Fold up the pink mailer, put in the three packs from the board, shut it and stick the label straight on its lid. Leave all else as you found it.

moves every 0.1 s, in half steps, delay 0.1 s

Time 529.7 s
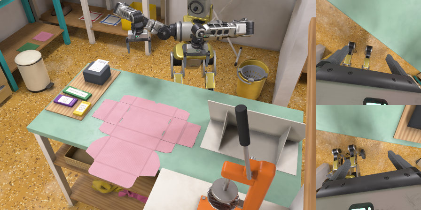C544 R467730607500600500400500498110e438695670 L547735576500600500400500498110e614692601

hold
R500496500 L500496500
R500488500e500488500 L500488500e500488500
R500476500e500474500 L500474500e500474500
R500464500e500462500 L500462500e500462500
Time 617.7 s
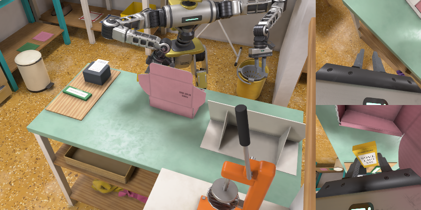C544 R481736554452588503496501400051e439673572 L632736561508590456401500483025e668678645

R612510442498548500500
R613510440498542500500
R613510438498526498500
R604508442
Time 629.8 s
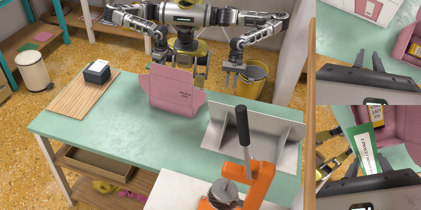C544 R499727560500600501456501410054e437664596 L586736530489590457403500525025e653678592

R527516467
R553532431
R566540418
R566538418
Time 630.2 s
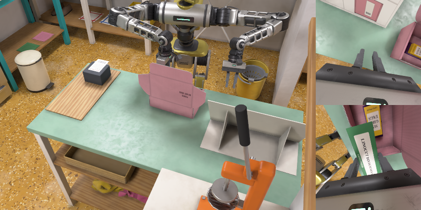C544 R508733548500600502456501410054e448669588 L586736530489590457403500525025e653678592

R564536419496498499500e587530457
R561534425e587528465
R538522453
R514508482
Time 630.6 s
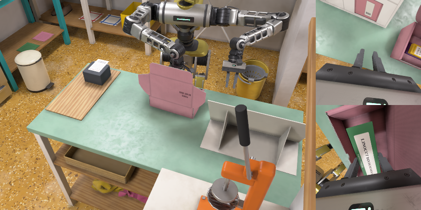C544 R519740534500600501457501410054e465675580 L586736530489590457403500525025e653678592

hold
hold
hold
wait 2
R498526500
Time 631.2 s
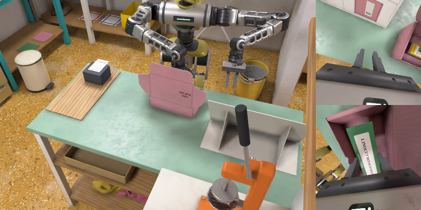C544 R519740534500600500457500410054e465675580 L586736530489590457403500525025e653678592

R496552499
R496564499
R496558497
R496544499
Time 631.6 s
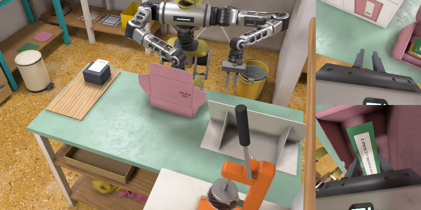C544 R519749533500600500457500410054e465680580 L586736530489590457403500525025e653678592

R498530500500500500517
hold
R500504500
hold
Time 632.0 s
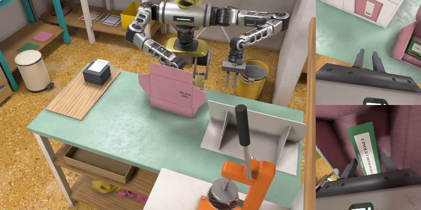C544 R518756533500600500457500410071e465684579 L586736530489590457403500525025e653678592

hold
hold
R500468500e500478502
R500438500e499460504
R500424500
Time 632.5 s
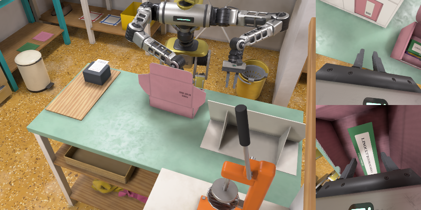C544 R518751533500600500457500410071e465682579 L586736530489590457403500525025e653678592

R495432505 L494500499
R460454524 L464502488500504500500
R424478543498500498500e409476534 L431502479500510500503
R406492550492500482500e369488558 L413502476500512500500
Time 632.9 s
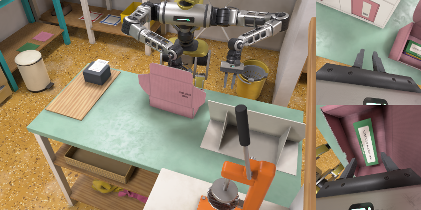C544 R510739538501600499457500410071e455673584 L579736528487590458404500528027e648675585

R410494551485500466496e350506583 L411502475500512500500
R414490547479500455500e346528609 L414502474500510500500
R414486541476500450494e358542632 L414500474500510500500
R410484522476500448500 L413504476500512500500
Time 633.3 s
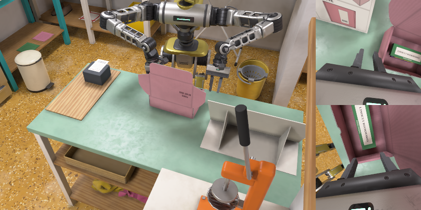C544 R491737548531594485457499410061e423678606 L560737522485590459407500536028e633669571

R406480499476500448495 L417508475500512500500
R404478478476500448500 L432530475500510500500
R406476462476500448496 L449554479500508502503e447518469
R411478447474500448500 L471574482
